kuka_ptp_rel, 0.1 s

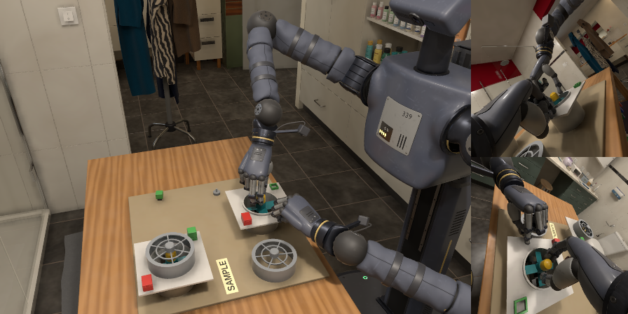R joints 122 39 -134 124 67 -29 50, 459 -86 102, 0 0 -100, 67 74 0, 29, tips 15 25 124, 24 69 125, 6 69 125, -10 40 62, -22 38 56. L joints 19 39 -42 118 97 -24 -53, 436 -15 86, 26 -72 -64, -22 60 -77, 0, tips 21 -44 80, 18 -41 122, 6 -44 74, -10 -40 66, -22 -39 60. Torso joints 647. Base. Camera 837 703 757, -31 -79 -52, -93 37 -2

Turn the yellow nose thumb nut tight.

R: PTP_REL {A1 0.18, A2 0.01, A3 -0.57, A4 -1.50, A5 10.09, A6 2.09, A7 -13.90}
R: GRIP(28.9)
L: PTP_REL {A1 0.13, A2 0.02, A3 -0.10, A4 0.06, A5 -0.22, A6 0.06, A7 0.30}
